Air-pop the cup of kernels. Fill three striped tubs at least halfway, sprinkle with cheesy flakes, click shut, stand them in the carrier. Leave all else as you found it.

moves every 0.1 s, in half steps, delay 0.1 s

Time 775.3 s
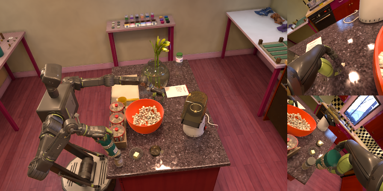C542 R429754447521598500594480526057t516510624i524582626m507582625r490543556l478541551e348757405 L513823593503598480401500485036t515479624i524428625m506428625r490460566l479461560e413781617

hold
L498504500502500500500t500498500m500501500
L499510496503500503500t500494499i500502500m500503499r500500498l500500499
L500520492505500505500t500499500i500500501m500501500r499500500l501500500
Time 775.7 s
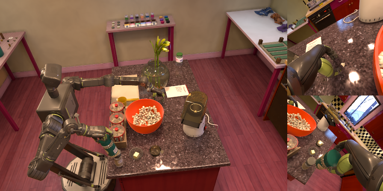C542 R429754448521598500594480526057t516510624i524582626m507582625r490543556l478541551e348757405 L513824593503598480401500485035t515478624i524428625m506428625r490460566l479461559e413781617

L500528490505500505500t500495500i500502500m500503500r500500499l500500499
L499530489505502503500t500500501i500501500m500501500r500500501l500500501
L498528491t500495499i500503499m500503499r500500499l500500499
L497520495502500500500t500502500i500501500m500500501r500500501l500500501
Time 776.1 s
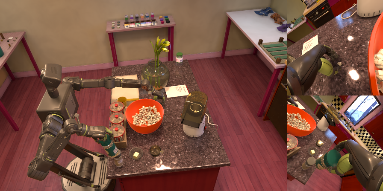C542 R430754447521598500594480526057t516510624i524582626m507582625r490543556l478541551e348757405 L514830590499599484401497485029t515474624i524430625m506431625r490460565l478461559e414781610

L496512499m500500501
hold
hold
hold
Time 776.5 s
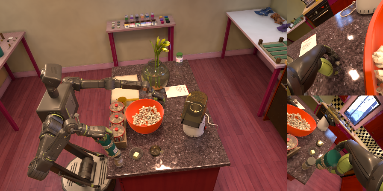C542 R429754448521598500594480526057t516510624i524582626m507582625r490543556l478541551e348757405 L514832590499599485401497485030t515476624i524430625m506431626r490460566l478461560e415782608

hold
hold
L496496501
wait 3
L496500501
L496504501
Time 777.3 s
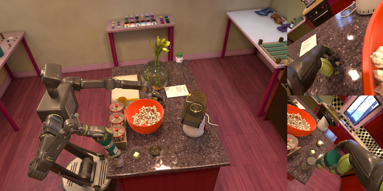C542 R429754447521598500594480526057t516510624i524582626m507582625r490543556l478541551e348757405 L514832589499599484401497485030t515476624i524430625m506431626r490460566l478461560e415782609

L497506503
L497506503
L496498501m500499500
hold
